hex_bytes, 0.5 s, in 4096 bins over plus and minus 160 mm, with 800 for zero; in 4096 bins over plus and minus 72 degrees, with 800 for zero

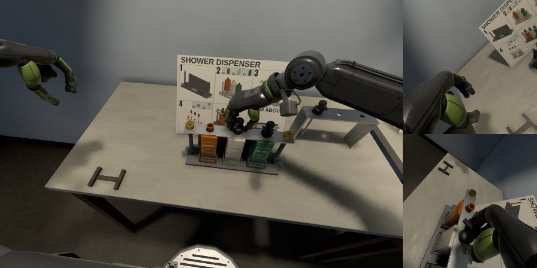R 112 389 352, 2 100 0, -94 2 33, 22, tips 13 28 124, 22 67 126, 4 64 125, -13 60 121, -27 62 110. L -330 259 342, 1 100 0, -29 0 -96, 33, tips 15 -23 125, 23 -71 125, 7 -71 125, -10 -40 66, -21 -39 59. Base. Head 7 50. Camera 568, 0 77 64, 100 0 0

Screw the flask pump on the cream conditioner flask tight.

7F7813802804803D1FEC680C7DA8208027FA8028037FC8078008008007FF7F48008088017FD800800800A89800800800800800800800800800800800800800800800800800800800800
